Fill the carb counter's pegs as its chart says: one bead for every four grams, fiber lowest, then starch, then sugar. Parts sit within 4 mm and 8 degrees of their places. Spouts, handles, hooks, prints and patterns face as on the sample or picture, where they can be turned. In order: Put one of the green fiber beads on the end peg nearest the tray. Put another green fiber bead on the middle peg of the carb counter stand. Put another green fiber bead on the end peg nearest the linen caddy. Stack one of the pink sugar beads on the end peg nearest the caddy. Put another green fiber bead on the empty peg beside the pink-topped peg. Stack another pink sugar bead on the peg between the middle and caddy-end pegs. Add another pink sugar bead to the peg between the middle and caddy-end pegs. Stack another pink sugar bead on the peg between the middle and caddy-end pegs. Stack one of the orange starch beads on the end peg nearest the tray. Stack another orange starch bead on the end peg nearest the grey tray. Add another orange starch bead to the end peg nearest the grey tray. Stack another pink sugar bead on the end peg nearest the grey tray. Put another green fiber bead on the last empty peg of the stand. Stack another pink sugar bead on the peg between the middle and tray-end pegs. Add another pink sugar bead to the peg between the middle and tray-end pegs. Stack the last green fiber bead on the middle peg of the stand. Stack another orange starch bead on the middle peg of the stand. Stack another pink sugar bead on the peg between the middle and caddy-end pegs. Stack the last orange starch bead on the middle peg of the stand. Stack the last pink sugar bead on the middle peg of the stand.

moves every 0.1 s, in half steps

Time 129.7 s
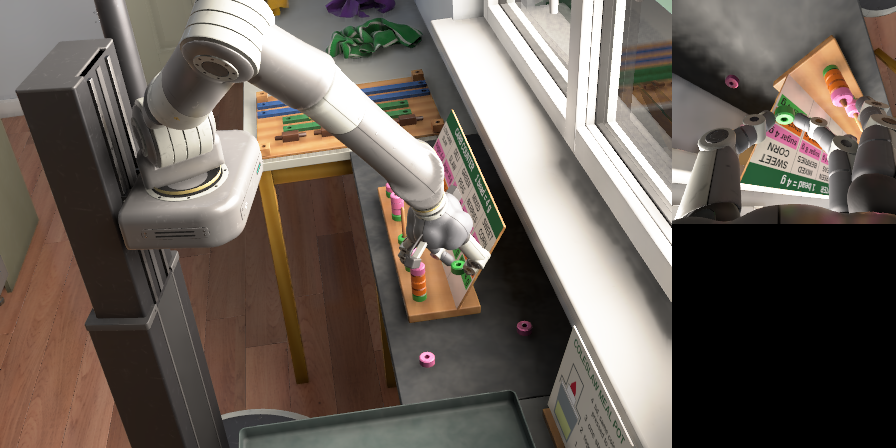C534 R525736557526592530424500565024t500476676i530601673m500523678r470600674e451597505

R464488602t500505499i500501499m500492498r500502499
R469492602i500498501r500498501
R472496593t500506498i500495502m500491497r500496502
R473498582i500495503r500495502
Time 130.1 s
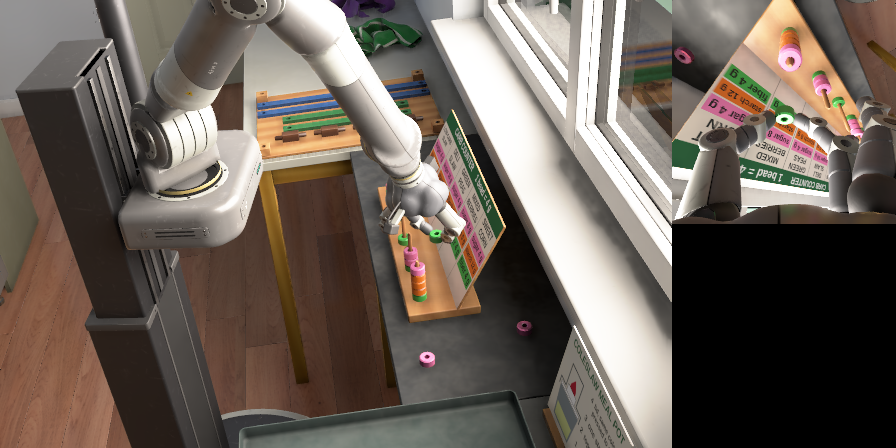C534 R518734579526592530424500565023t500476676i530601673m500523678r470601673e459586527

R472500577i500495502m500491497r500495502
R469500575
R468498578i500497501r500497501
R464498579e502482587
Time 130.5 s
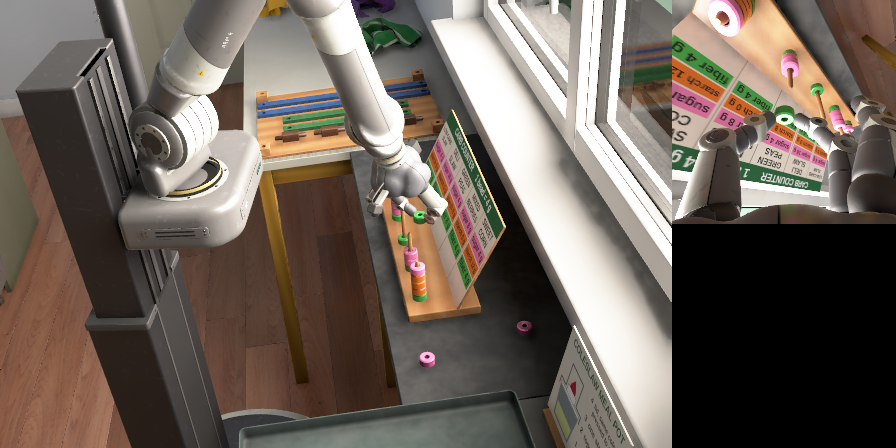C534 R511734596526591531424500565023t500477675i530595676m500523678r470596675e462581548

R461498582e498486582
R467500568
R478500546
R488500524t500504499i500501500m500493498r500501500
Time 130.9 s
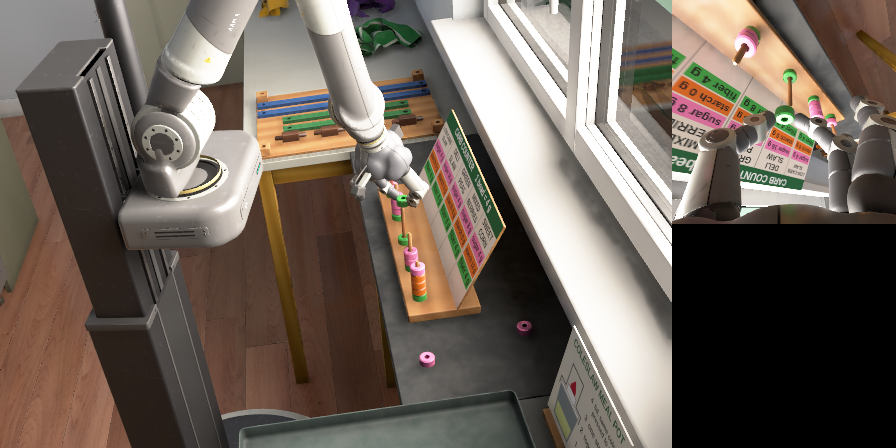C534 R504734610526592530424500565023t500477675i530595676m500523678r470595676e462579563

R496500509t500502499i500505498m500496499r500505498
Ri500509496r500509496
Ri500510495r500510495
Ri500509495r500509495
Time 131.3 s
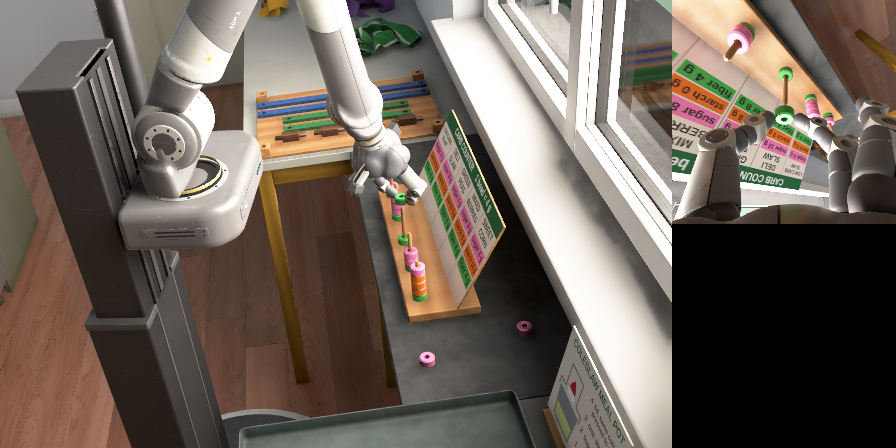C534 R504734611526592531424500565024t500476675i530603673m500523678r470602673e462579564

R498500501
Ri500504497r500505497
R500500500
R500506500
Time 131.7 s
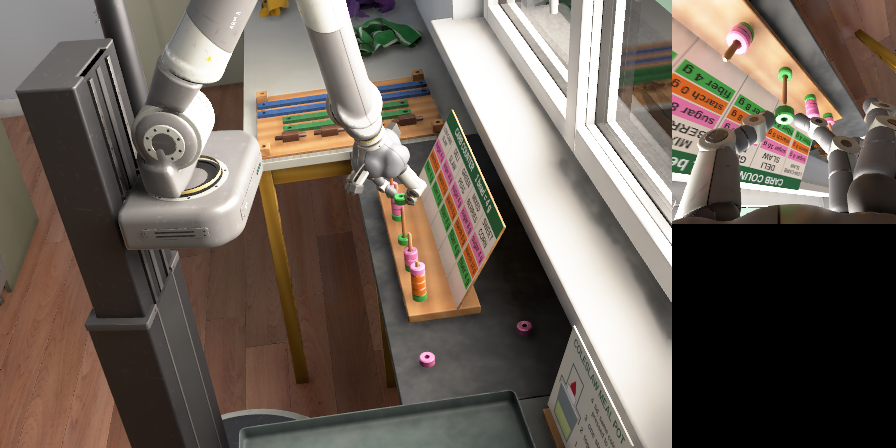C534 R504734612526592531424500565024t500476675i530608669m500523678r470609669e462579564

R500514500
R501520502
R500522500
R500528500
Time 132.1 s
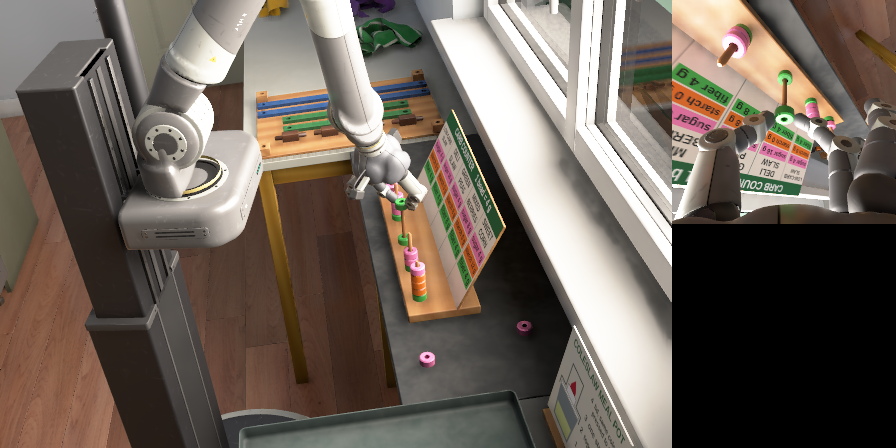C534 R504738612526592531424500565024t500476675i530609668m500523678r470610668e466581566

R500534500
R500540500
R500546500
R500548500
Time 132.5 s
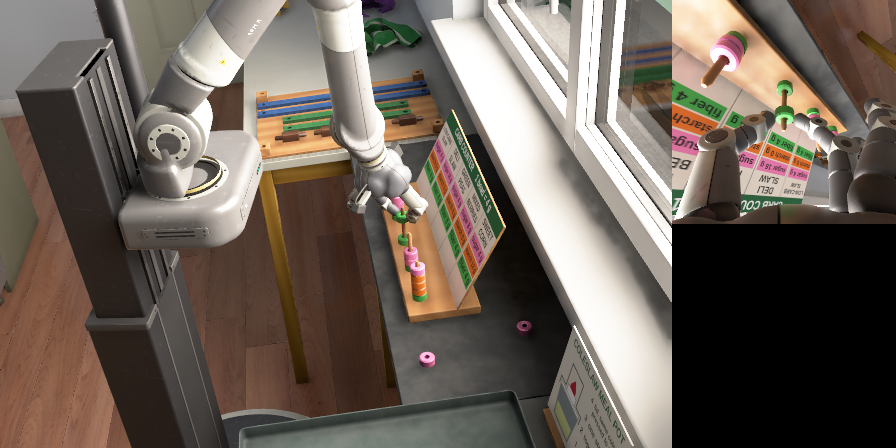C534 R504747612526592531424500565024t500476675i530609668m500523678r470610668e474588570

R500546500i500501500
R499536498t500501500m500498500
R498526501t500499500i500499500m500501500
R499514498t500498500i500499500m500502500
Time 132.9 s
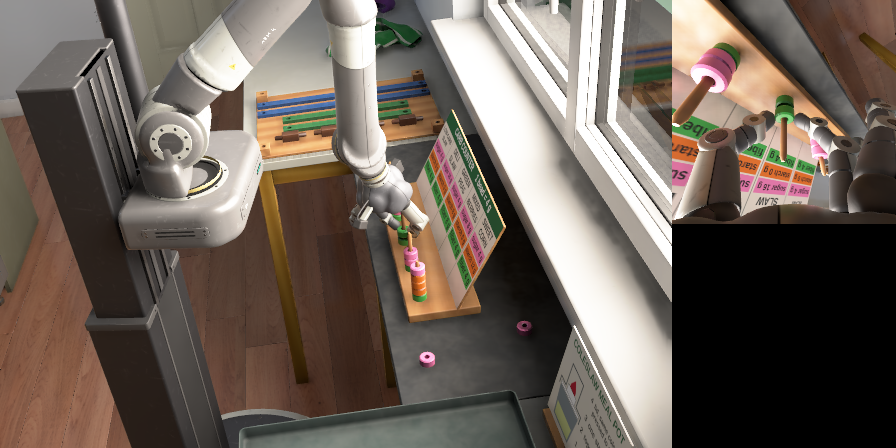C534 R504755612526592531424500565025t500475676i530610668m500524678r470610668e481595573

Rt500497500m500503500
R500500500t500496500m500504500
Rt500494500i500505497m500505500r500505497
Ri500509494r500510493
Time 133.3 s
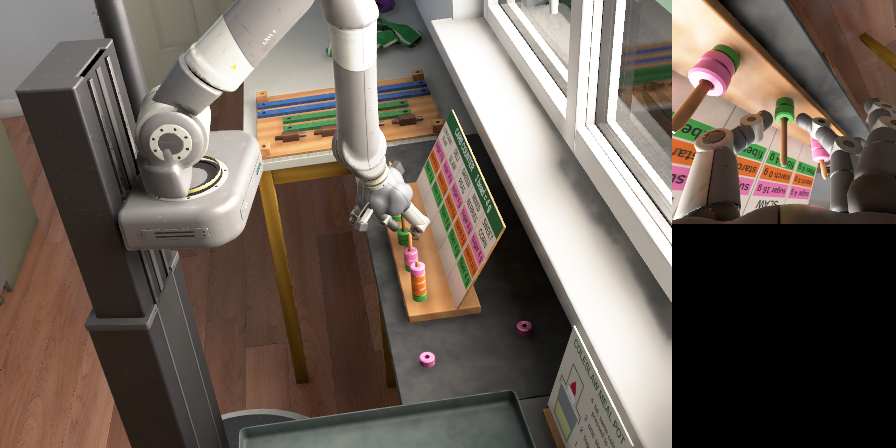C534 R504756612526592531424500565033t500472676i530610668m500528678r470611668e481595574

Rt500496500i500510493r500511492
Ri500510493r500509493
R499492502i500508494m500501500r500506495
R499480504t500499500r500504497
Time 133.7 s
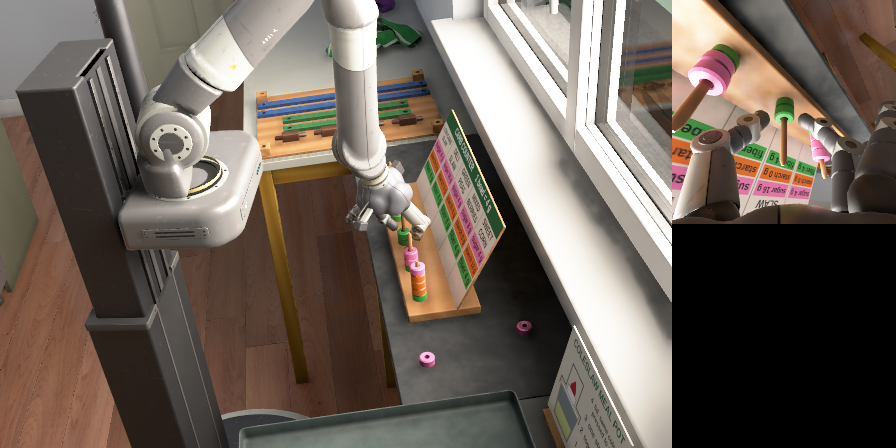C534 R504755612526592531424500565039t500468676i530623659m500530678r470623659e481595574

R502460514498496501500i500502498
R508436527495492504500
R510422543491486507500r500501499
R510420556486480510500i500503497
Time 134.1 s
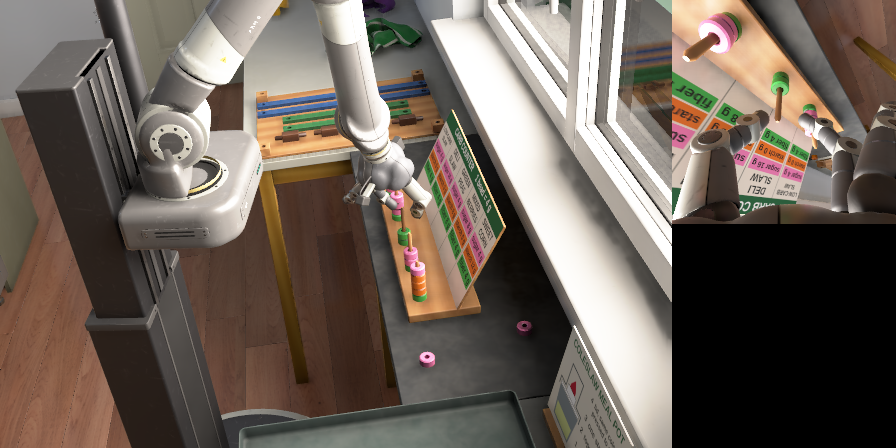C534 R505743618522593529420500560040t500467676i530622659m500531678r470624657e470585574

R510432566483474513500
R507450577481472514500
R505468584480472512500e496504553
R502482587480472510500e505516567
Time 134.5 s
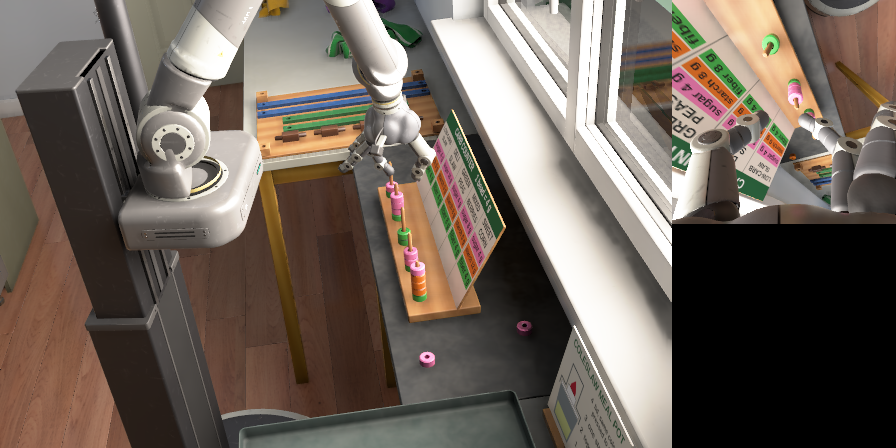C534 R506731633509598519410500543040t500467676i530622659m500531678r470624657e464581579

R498492590479472508500e514526571
R498500588477472507500e519536574
R500506589477474507500e522544577
R502512589478474504500e520550579
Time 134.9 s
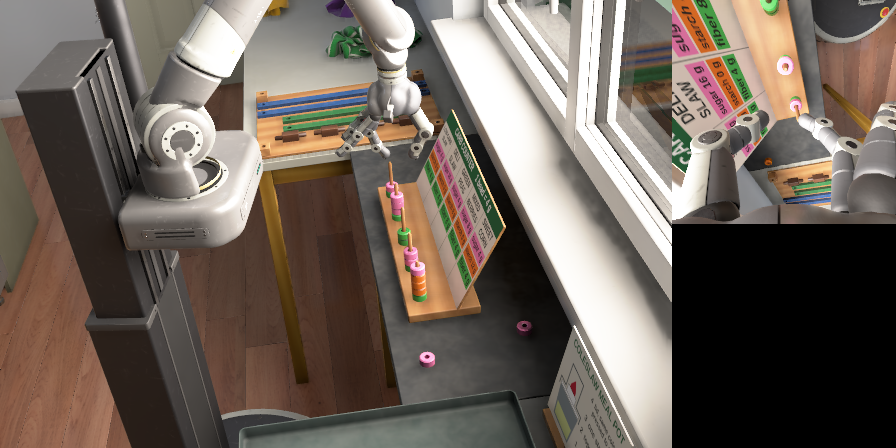C534 R506731652500600503403500522040t500467676i530622659m500531678r470624657e468589595

R506516588478472502500e518558584
R513522584478472502500e516568587
R521528581480472502500
R530534577479472500500
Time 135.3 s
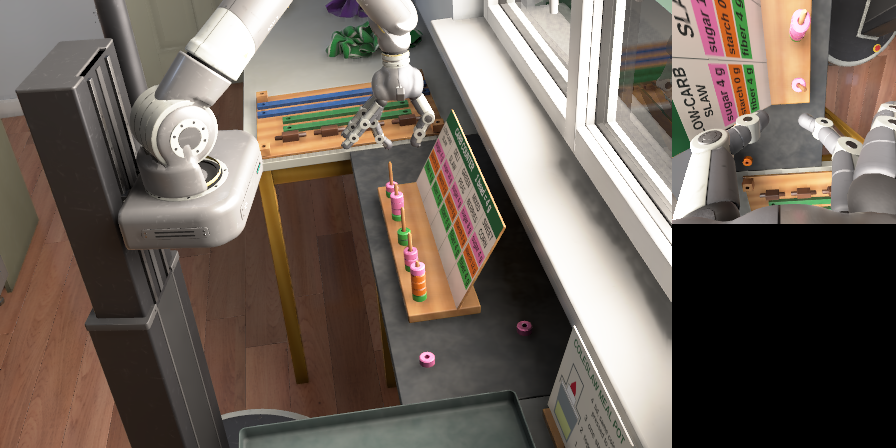C534 R509735671499599486400499501040t500467676i530622659m500531678r470624657e472604614

R538538568478474496500
R544544560478474496500
R548546553480474495500
R552548545484476494500
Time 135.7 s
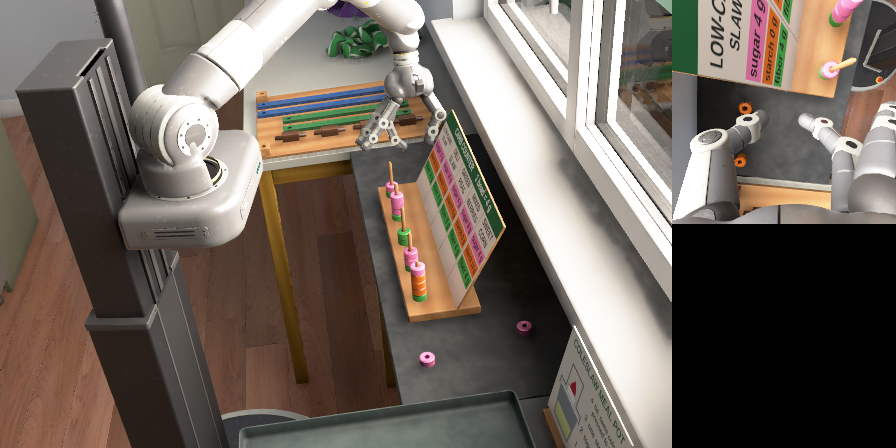C534 R518745684505595470402499481040t500467676i530622659m500531678r470624657e473627632

R553546539486478494500
R544540529490484494500
R538532523495492495500
R537528519496494495500
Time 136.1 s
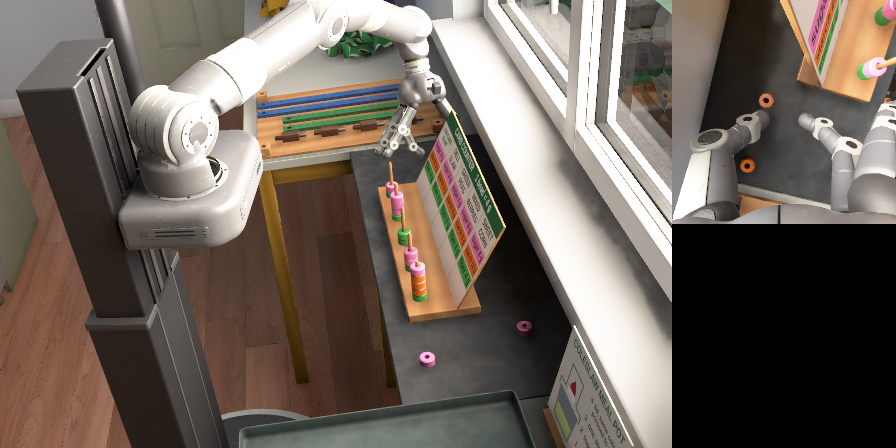C534 R528753691511592462405499469040t500467676i530622659m500531678r470624657e471650641

R532530518497494497500
R526528511
R520520503
R512510499
